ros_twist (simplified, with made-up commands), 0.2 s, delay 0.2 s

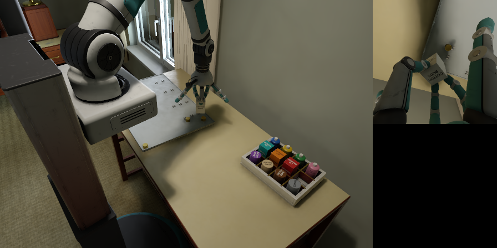R 534 121 144, 0 1 -100, 64 77 1, 42, tips 0 -30 147, 109 -36 133, 16 24 147, -17 23 147, -114 -37 128. Base. Camera -123 -594 799, 48 60 -64, 78 -62 0

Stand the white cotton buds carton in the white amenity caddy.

twist: {linear: {x: 0.028, y: -0.287, z: 0.022}, angular: {x: 0.01, y: -0.04, z: -0.57}}
gripper: {position: 0.027}
thumb: {thumb_x: 0.000, thumb_y: 0.000, thumb_z: 0.000}
index: {index_x: 0.000, index_y: 0.000, index_z: 0.000}
middle: {middle_x: 0.000, middle_y: 0.000, middle_z: 0.000}
ring: {ring_x: 0.000, ring_y: 0.000, ring_z: 0.000}
little: {little_x: 0.000, little_y: 0.000, little_z: 0.000}
cmd_vel: {linear: {x: 0.000, y: 0.000}, angular: {z: 0.00}}
